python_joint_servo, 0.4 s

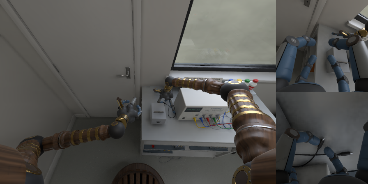R joints 36 74 -117 71 82 -59 101, 739 -253 848, -1 0 -100, 50 -86 -1, 23, tips 0 -21 163, 143 0 160, 0 21 163, -146 0 158. L joints 65 48 -129 139 -21 -77 -127, 555 39 1082, 85 -23 -48, 38 -39 84, 56, tips 0 38 179, 38 0 179, 0 -38 179, -38 0 179. Torso joints 514. Base. Head 0 50. Camera 115 0 1754, 64 0 -77, 0 -100 0
right.servo_j([0.621, 1.288, -2.050, 1.242, 1.435, -1.038, 1.770])
right.gripper.move(0.023)
right.move_thumb(0.000, -0.021, 0.163)
right.move_index(0.143, 0.000, 0.160)
right.move_middle(0.000, 0.021, 0.163)
right.move_ring(-0.146, 0.000, 0.158)
left.servo_j([1.127, 0.834, -2.253, 2.421, -0.368, -1.352, -2.211])
left.gripper.move(0.056)
left.move_thumb(0.000, 0.038, 0.179)
left.move_index(0.038, 0.000, 0.179)
left.move_middle(0.000, -0.038, 0.179)
left.move_ring(-0.038, 0.000, 0.179)
torso.move(0.514)
base.move(0.000, 0.000, 0.000)
head.move(0.001, 0.874)

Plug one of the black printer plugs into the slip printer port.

right.servo_j([0.614, 1.261, -2.052, 1.211, 1.417, -1.020, 1.760])
right.move_index(0.147, 0.000, 0.157)
